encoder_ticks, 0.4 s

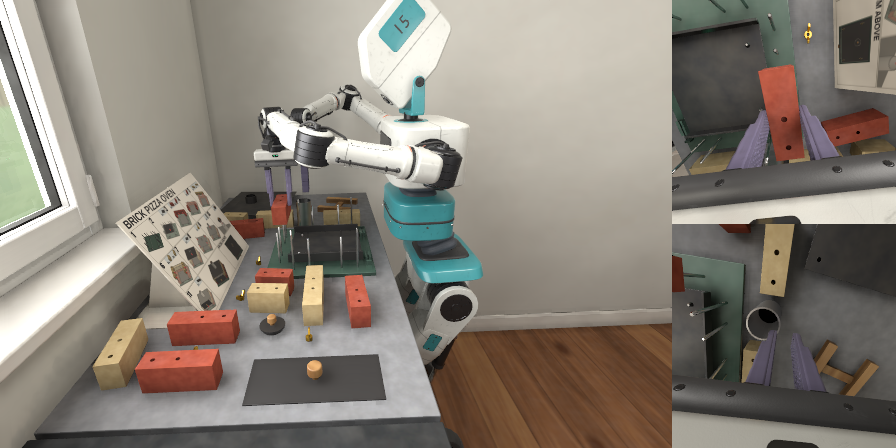R joints 130 47 -122 113 -66 79 56, 410 -220 139, 0 0 -100, -1 -100 0, 22. L joints 102 9 -87 76 101 -98 -22, 478 -1 160, 0 0 -100, 100 -1 0, 44. Torso joints 355. Base. Camera 321 1106 521, -1 -93 -37, -100 3 -3
3528,2582,655,3332,1296,2950,2689,22,3211,2146,1059,2917,3193,935,1801,44,355,0,0,2048

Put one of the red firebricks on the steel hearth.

3528,2583,654,3333,1296,2950,2690,22,3179,2154,1046,2939,3167,962,1810,34,355,0,0,2048
